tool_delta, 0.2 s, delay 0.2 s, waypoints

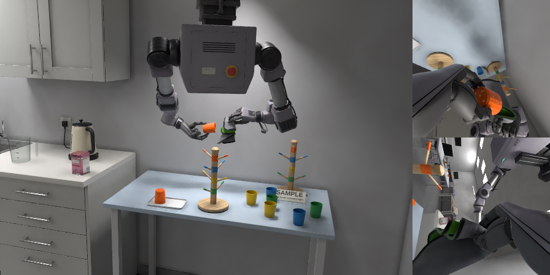R 151 359 2014, -85 38 37, -53 -53 -66, 3, tips 20 40 123, 22 60 126, 5 56 125, -12 43 56, -28 40 51. L 8 412 2050, 96 -27 -10, -25 -95 20, 43, tips 15 -18 124, 23 -76 125, 5 -76 125, -12 -43 56, -28 -40 50. Base. Camera 1568, 1 22 98, 100 -3 0

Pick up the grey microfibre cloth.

R501500500500501500497t497513495i499487496m500492496r500499500l500500500 L501501500501500501486t503471492i499515497m500515496r500500500l500501500 B500500500
